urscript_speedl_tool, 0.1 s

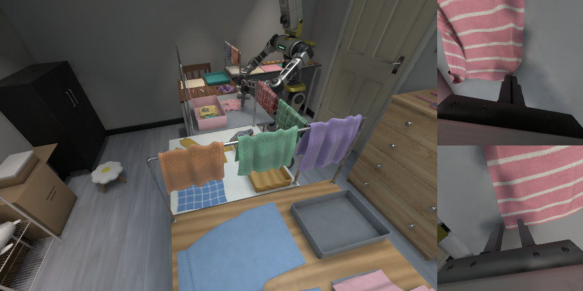R 175 783 1667, -3 100 1, -100 -3 -2, 32. L 163 759 1462, -11 99 3, 96 12 -27, 2. Base. Camera 1583, -4 64 77, 100 6 0

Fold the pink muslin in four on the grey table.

speedl(in_tool([0.002, 0.000, 0.022, 0.00, 0.00, 0.00]), a=5) # right
rq_move(181) # right
speedl(in_tool([0.000, 0.000, 0.000, 0.00, 0.00, 0.00]), a=5) # left
rq_move(248) # left
set_base([0.000, 0.000, 0.00])
